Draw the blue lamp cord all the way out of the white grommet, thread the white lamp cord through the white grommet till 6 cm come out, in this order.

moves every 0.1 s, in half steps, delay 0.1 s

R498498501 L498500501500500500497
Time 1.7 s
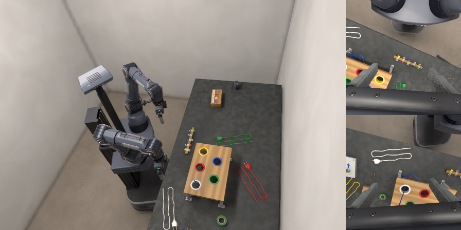C549 R441812418500600500496500600110e369756449 L441805511500600500496500600110e395754575

R491500496500504500500 L502504492498504497500
R480502486500508500500 L510514473496508493492
R465504472500514500500 L520526448495514487500
R449506458500520500500 L532538425492522482494
R441508451500526500500 L539544409489526478500
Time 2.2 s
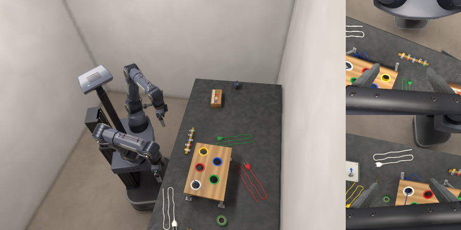C549 R435813413500600500506500600110e367755451 L445810501508600496506503600096e398754569

R441508451500526500500 L543548405487528475494
R451506461497520499500 L543546405487528475500
R463504473497516499500 L542548403486530473495
R480502486 L539544405486530473500
R491500496500504500500 L541546404486530473494
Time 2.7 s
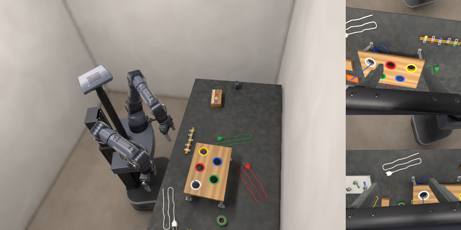C549 R425815403500600500522500598110e365755454 L456823476526595482532509594085e405758556

L541544404487530475500
L542544406487528475494
L539544405486528473500
L540544402486530473494
L540544402486530473500
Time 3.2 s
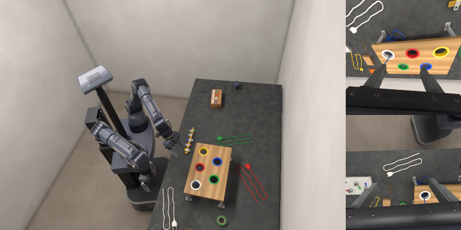C549 R425815403500600500523500597110e365755454 L467835451539585465557508582067e412766541

R498498501 L540544402486530476495
L540544402486530476500
L538540408488526477500
L531534423489522478500
L520524444491516485500
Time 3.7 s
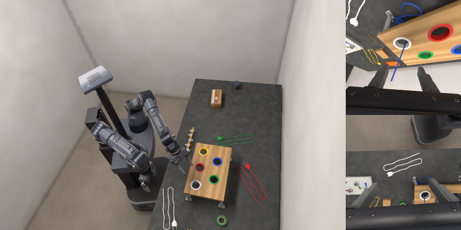C549 R425815403500600500523500597110e365755454 L477846427544573447576501565062e420779526

L512512470494510490500
L505504488497504495497
hold
hold
hold
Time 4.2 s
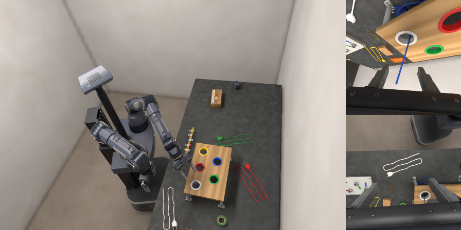C549 R425815403500600500523500597110e365755454 L479848423545569443579500562059e421782524

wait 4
R498496504 L498496504
R496496505 L496496505
hold
hold
hold
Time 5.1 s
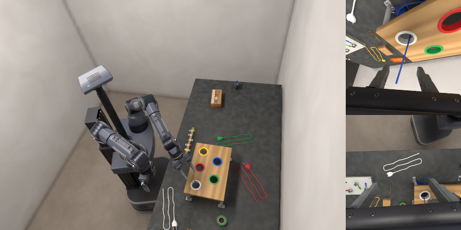C549 R424815403500600500523500597110e365755455 L479847423545569443579500562059e421782524

L507508491497500499496
L516522479496500498488
L526536469495500496500
L531542463494500494481
L532544460491500493500
L532544460491500493496
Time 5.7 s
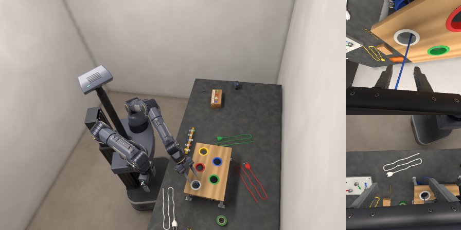C549 R424815403500600500523500597110e365755455 L484855416547566441579500562040e424793517

L526536469492500495500
L519526477495500496500
L509510488
L501502497
hold
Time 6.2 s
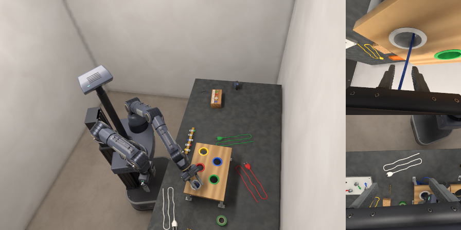C549 R424815403500600500523500597110e364755455 L490862409549562438579500562036e426802512

L498498504499500498464
hold
L498498501500500500500
hold
hold
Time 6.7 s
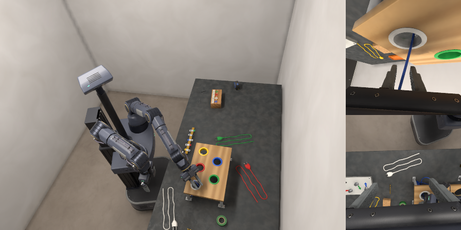C549 R424815403500600500523500597110e365755455 L490862409549562438579500562013e426802512

hold
hold
hold
L496476505497500499500
L495452508496500498500
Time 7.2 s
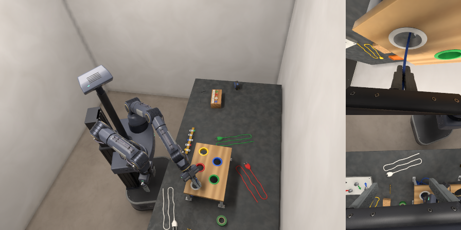C549 R424815403500600500523500597110e365755455 L490862410549562438579500562004e426801512

L493422511495500496500
L492402514495500496500
L490388515492500495500
L490382515491500493500
L489382516490500492500
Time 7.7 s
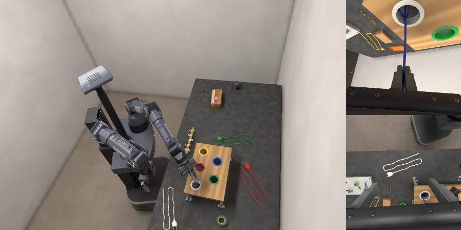C549 R424815403500600500523500597110e365755455 L488840412551556435579500562004e422788519

L487382517488500491500
L488382519485502490500
L488378519483502487500
L487384522482500485500
L486382520479500484500
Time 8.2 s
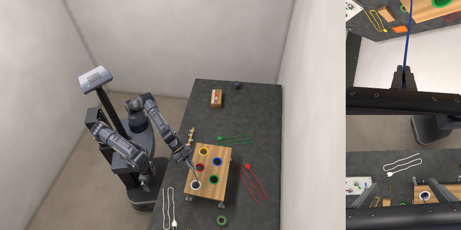C549 R424815403500600500523500597110e365755455 L486810416555543429579500561004e416775528

L484376521476500484500
L485382523475502482500
L484380524474502480500
L485380525477502481500
L484380524475500482500
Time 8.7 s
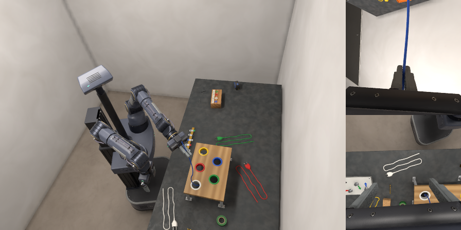C549 R424815403500600500523500597110e365755455 L483780421559519422580500560004e407766536

L484380524475500482500
L484382524475500482500
L485378525475502482500
L483382526475502482500
L481378527474500480500
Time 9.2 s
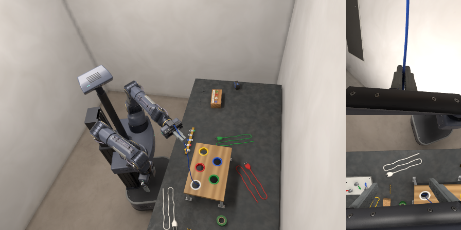C549 R424815403500600500523500597110e365755455 L479750427559493420581501559004e399762538

L480384528478500483500
L480392528482500485500
L483400534484500489500
L480406533485502490500
L478414534488500491500
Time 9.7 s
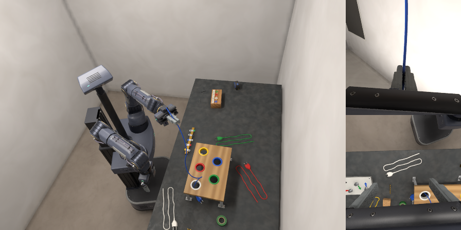C549 R424815403500600500523500597110e365755455 L475722434557472423581500559004e396760541

L479420536490500492500
L478426534494500494500
L481430535494500494500
L481432535493500497500e527500521
L480438533493500497500e526502517
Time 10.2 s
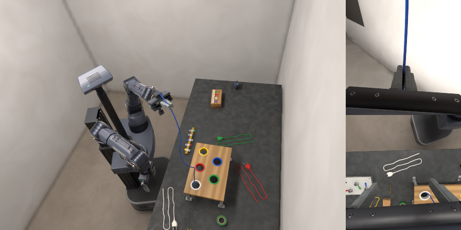C549 R424815403500600500523500597110e365755455 L470703442555463425581499559004e400759546

L481436535495500496500e521504511
L479440531
L479440531496502498500
L481444530496500498500
L481450527496500498500
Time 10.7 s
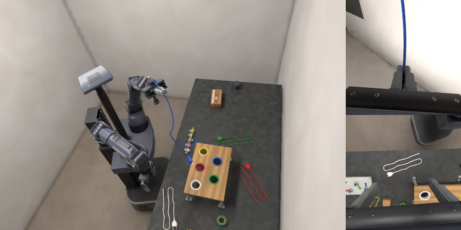C549 R424815403500600500523500597110e365755455 L465688450554460426581500559004e405760547

L483460522496500498500
L489476513
hold
hold
hold
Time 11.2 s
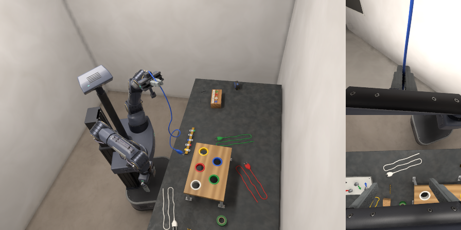C549 R424815403500600500523500597110e365755455 L463681453553458427581500559004e405761545

hold
hold
L496500505
hold
hold
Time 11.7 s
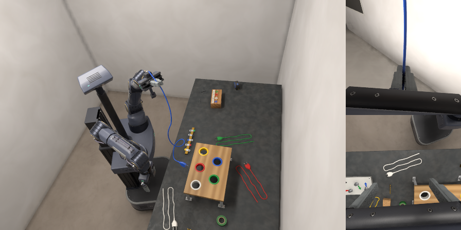C549 R424815403500600500523500597110e365755455 L463682453553458427581500559004e405761545

hold
L498498504
hold
hold
L498498504
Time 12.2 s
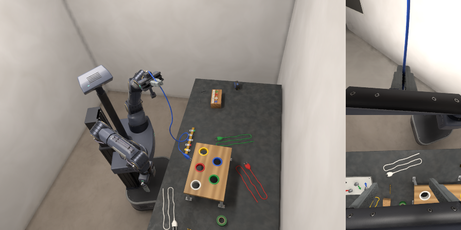C549 R424815403500600500523500597110e365755455 L463682453553458427581500559004e405761545

hold
hold
hold
hold
hold
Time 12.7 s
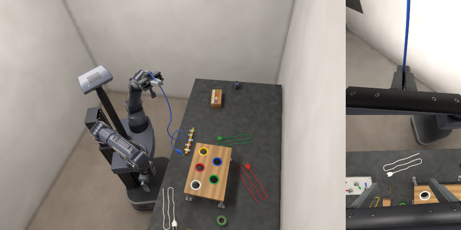C549 R424815403500600500523500597110e365755455 L463682453553458427581500559004e405761545

hold
hold
hold
hold
hold
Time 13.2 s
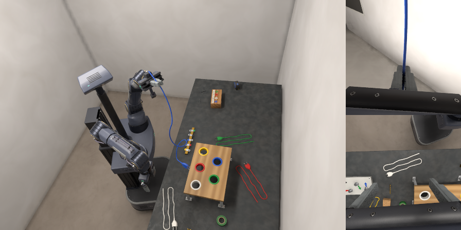C549 R424815403500600500523500597110e365755455 L463682453553458427581500559004e405761545

hold
hold
hold
hold
hold
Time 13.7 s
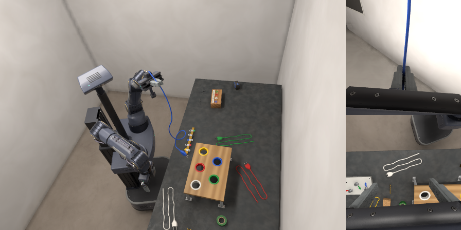C549 R424815403500600500523500597110e365755455 L463682453553458427581500559004e405761545

hold
hold
hold
hold
hold
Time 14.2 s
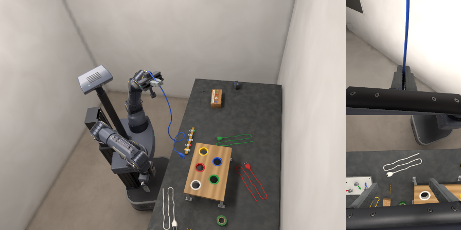C549 R424815403500600500523500597110e365755455 L463682453553458427581500559004e405761545

hold
hold
hold
hold
hold
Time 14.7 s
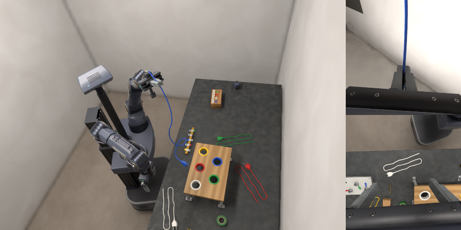C549 R424815403500600500523500597110e365755455 L463682453553458427581500559004e405761545

hold
hold
hold
hold
hold
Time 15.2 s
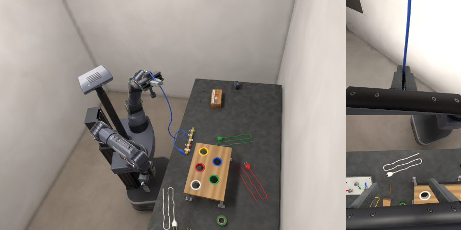C549 R424815403500600500523500597110e365755455 L463682453553458427581500559004e405761545

hold
hold
L513502518500496500500
L533506532500492500500
L554512552500488500500
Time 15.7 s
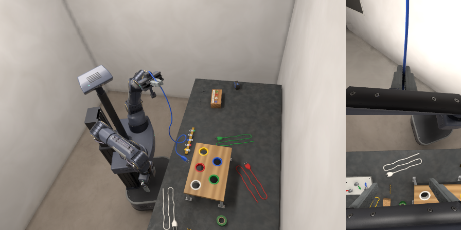C549 R424815403500600500523500597110e365755455 L465682455555458428580500560004e405760548

L569516561500484500500
L577518571500482500500
L578518568500482500500
L575518567500482500500
L575516567500482500500
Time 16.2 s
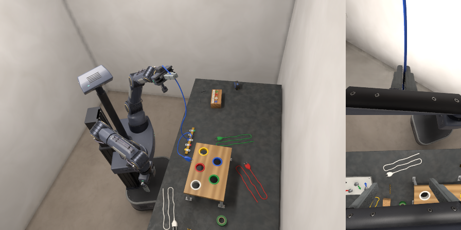C549 R424815403500600500523500597110e365755455 L484687470564458436571500571004e407759557

L576516569500484500500
L577516571500482500500
L578516572500482500500
L575516572500482500500
L574518570498482501500
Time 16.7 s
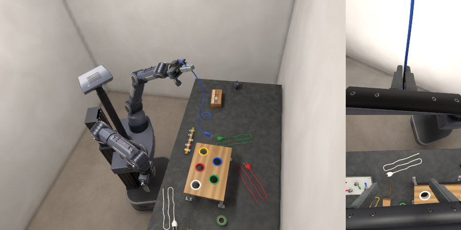C549 R424815403500600500523500597110e365755455 L504691487573458446559500581004e413760562

L576522569498482501500
L576530569502482503500
L575540567502482508500
L572554567504484511500
L566568561506484518500
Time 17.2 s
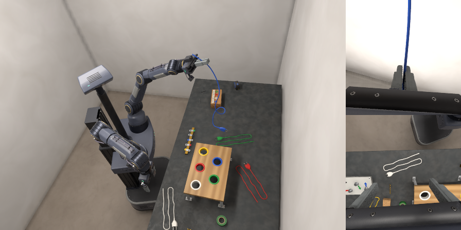C549 R425815403500600500523500597110e365755455 L524700504582462458546501589004e419763564

L559580556509486523500
L556592551510488529500
L553598550510488529500
L550598549510488529500
L552602548511488531500
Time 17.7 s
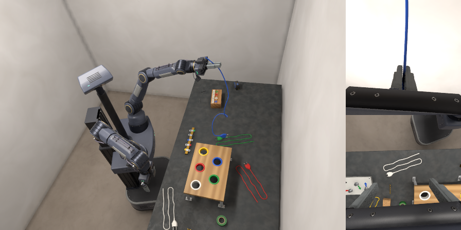C549 R424815403500600500523500597110e365755455 L540723517593484466535502594004e421764569

L551600547509488532500
L551600547509488532500
L548602550511488531500
L544600546510488529500e536528506
L538606545508488530500
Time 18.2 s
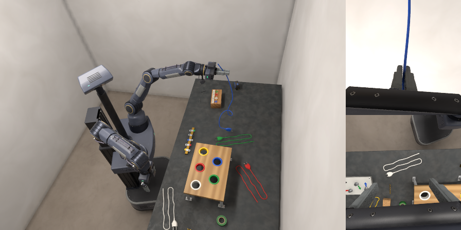C549 R424815403500600500523500597110e365755455 L553749529596513475525501597004e429770571

L528610539507486531500
L514614536504486530500
L504618530502484531500
L498618529501484532500
L495620526501484532500
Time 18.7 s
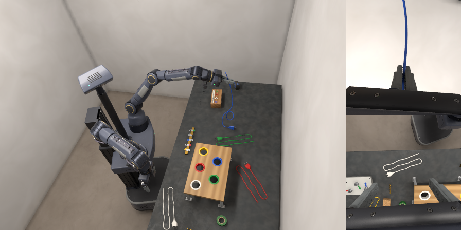C549 R424815403500600500523500597110e365755455 L559778538591539488512502599004e433773571

L495618526501484532500
L495620526501484532500
L495616526501484532500
L494616525500484531500
L492618526500484531500
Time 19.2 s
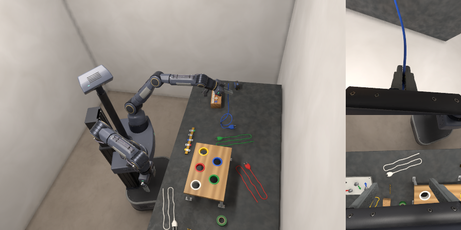C549 R424815403500600500523500597110e365755455 L558809544577564500497504600004e439779569

L494614529500484528500
L493616532499484526500
L495614535500482523500
L495612538500482519500
L496612540499482517500
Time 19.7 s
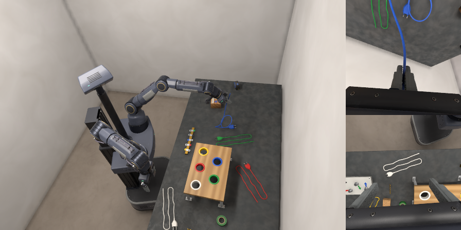C549 R424815403500600500523500597110e365755455 L557839552560580510481501598004e447789567

L496610544497484514500
L497606546497484511500
L496606549498482508500
L498606548498482508500
L497606550497482507500
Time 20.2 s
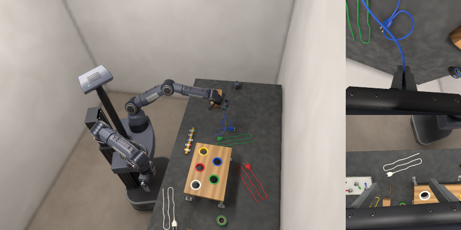C549 R424815403500600500523500597110e365755455 L557867563549586517466501594004e454800569

L499606549497482507500
L498602548497482507500
L497600546499482505500
L498590543499484505500
L499572533498488504500
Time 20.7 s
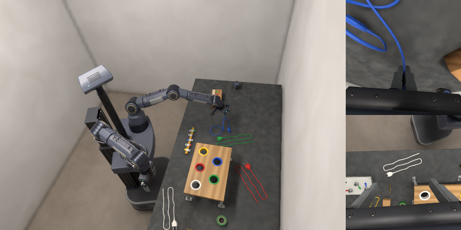C549 R424815404500600500523500597110e365755455 L557894575540589522451500587004e460818571

L498548524499492503500
L497522511500496500500
hold
hold
hold
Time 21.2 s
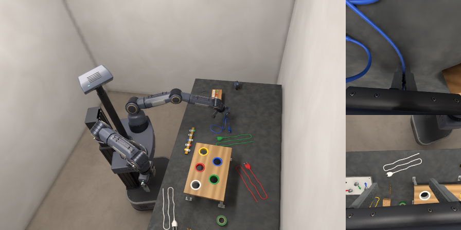C549 R424815403500600500523500597110e365755455 L557903579537590523447500585004e461824572

hold
hold
L500498500
L499496498
hold
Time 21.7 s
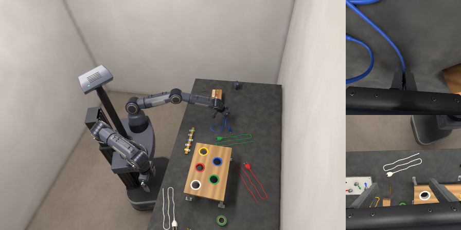C549 R424815403500600500523500597110e365755455 L557903579537590523447500585004e461824571

hold
hold
hold
hold
hold
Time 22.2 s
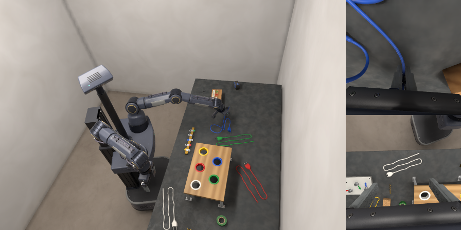C549 R424815403500600500523500597110e365755455 L557903578537590523447500585004e461824571

hold
hold
hold
L498498501500500500530
hold
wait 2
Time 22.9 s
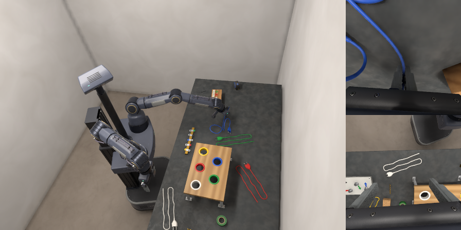C549 R424815403500600500523500597110e365755455 L557903578537590523447500585008e461824571

hold
hold
hold
hold
R497506502501506502492 L496478500
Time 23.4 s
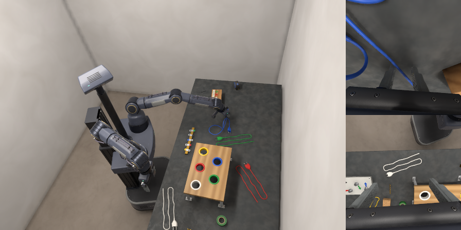C549 R424815403500600500523500597110e365755455 L557903578537590523447500585034e461824571

R498516504502514503477 L496454500
R497528507503522505500 L495420499e490450511
R497536507504530507462 L492402498
R497542507504534507500 L492384498
R497546507504536507475 L489382497500500500504
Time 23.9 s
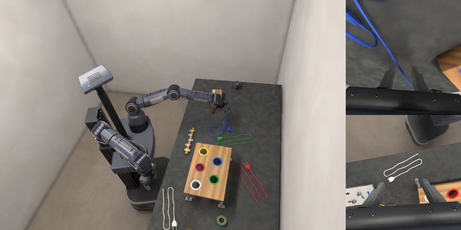C549 R424822405495600503543499590070e368755453 L556883578538590523447500585034e458811573

R495544508504536507500 L477388497
R496544509507538508486 L464390498498500501514
R496542509506536506500 L444402496
R498544508506536506491 L427408495500500500511
R498544508506536506500 L414424493
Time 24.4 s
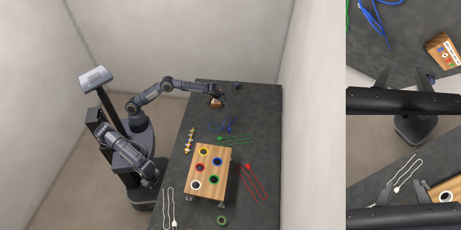C549 R424834406491599510570499572032e372755450 L545857576538590523447501585059e447788575

R498542508506536506494 L414442493501498502505
R499544510508536505500 L430458495
R499544510508536505500 L451472499
R501544509508538505500 L475486501
R501544509507538503500
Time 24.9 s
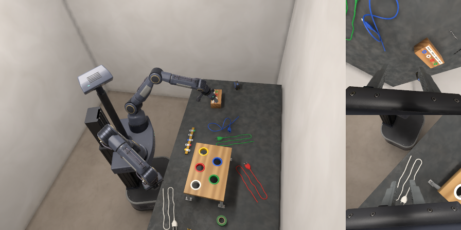C549 R424846408491598520589499546026e378756446 L530847575537590524447500585064e434774577

R499544510508536502500 L498500501
R499544510508534502497
R501550509508536502500 L497498502
R500558507508536502500
R500574507508534502500
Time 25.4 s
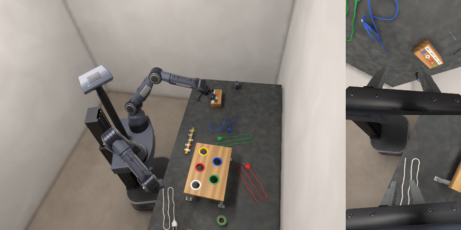C549 R425859410496596529599499515026e384758441 L530847575537590524447500585064e434774577

R501590506508532502500
R500598504505526501500
R499592503503518501500
R498570504502510499500
R499546503501506497500
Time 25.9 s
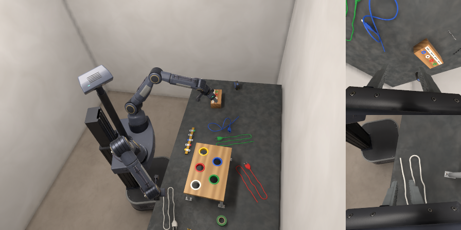C549 R425882411501594534600501494023e395764429 L530847575537590524447500585064e434774577

R498522501
hold
hold
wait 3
L497500502
hold
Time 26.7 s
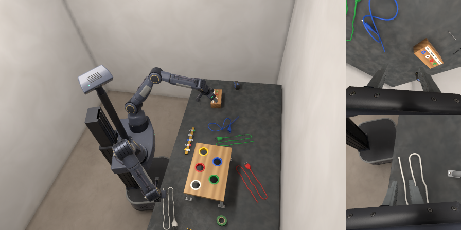C549 R425885411503594534600500493023e396766427 L530847575537590524447500585064e434774577

hold
hold
R499516494
R498536485
R498558473
R498570469e530550445
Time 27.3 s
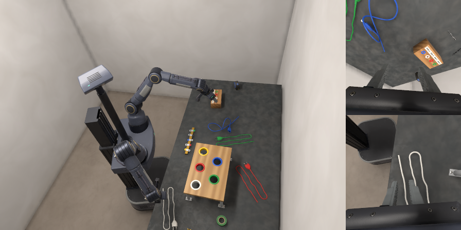C549 R425890409503594534600500494023e400770422 L530847575537590524447500585064e434774577

R496568474e525550448
R498558485e520542460
R500542496e517532474
R500530500e511524484
R498516501e507514491
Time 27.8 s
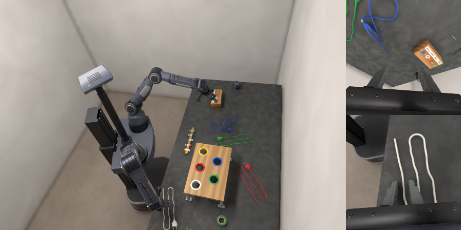C549 R425905404502594534600500494023e405780413 L530847575537590524447500585064e434774577

Re502506496
hold
R497498502
hold
R497502502
R497506502
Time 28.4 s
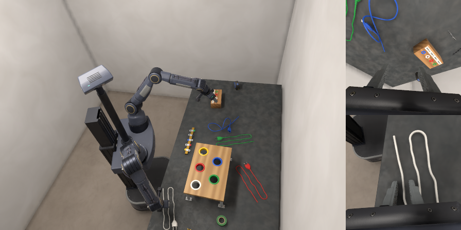C549 R425906404503594534600500494023e405781413 L530847575537590524447500585064e434774577

R497510502
R498508501
R498498501
hold
hold
